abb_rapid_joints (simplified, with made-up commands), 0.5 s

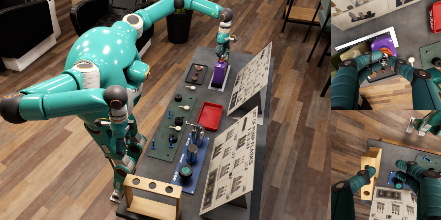R joints 99 121 -78 126 -67 94 102, 269 -434 1092, 0 0 -100, -26 97 0, 36, tips 0 -27 145, 12 26 147, -12 26 147. L joints 84 84 -72 89 -79 85 -88, 484 406 1010, 5 -4 -100, -38 -92 2, 10, tips 0 13 146, 12 -14 146, -12 -14 145. Torso joints 483. Base. Camera 605 -985 1866, -23 69 -69, 95 31 0
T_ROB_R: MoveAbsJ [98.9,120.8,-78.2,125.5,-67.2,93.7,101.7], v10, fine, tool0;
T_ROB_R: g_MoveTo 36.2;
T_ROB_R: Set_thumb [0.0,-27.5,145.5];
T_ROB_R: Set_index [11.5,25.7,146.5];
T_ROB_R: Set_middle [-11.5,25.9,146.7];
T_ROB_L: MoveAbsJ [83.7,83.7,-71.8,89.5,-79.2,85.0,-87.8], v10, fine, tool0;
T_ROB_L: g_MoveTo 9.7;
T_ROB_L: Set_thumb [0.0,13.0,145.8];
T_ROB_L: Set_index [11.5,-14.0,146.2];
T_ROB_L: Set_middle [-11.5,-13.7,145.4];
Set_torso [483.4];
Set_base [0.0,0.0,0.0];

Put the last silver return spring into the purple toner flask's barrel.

T_ROB_R: g_MoveTo 35.9;
T_ROB_R: Set_thumb [0.0,-27.3,145.5];
T_ROB_R: Set_index [11.5,25.8,146.5];
T_ROB_R: Set_middle [-11.5,26.1,146.6];
T_ROB_L: MoveAbsJ [83.7,83.7,-71.8,89.5,-79.1,85.0,-87.8], v10, fine, tool0;
T_ROB_L: g_MoveTo 15.6;
T_ROB_L: Set_thumb [0.0,16.8,146.0];
T_ROB_L: Set_index [11.5,-17.5,146.3];
T_ROB_L: Set_middle [-11.5,-16.9,145.6];
Set_base [0.0,-0.1,0.0];
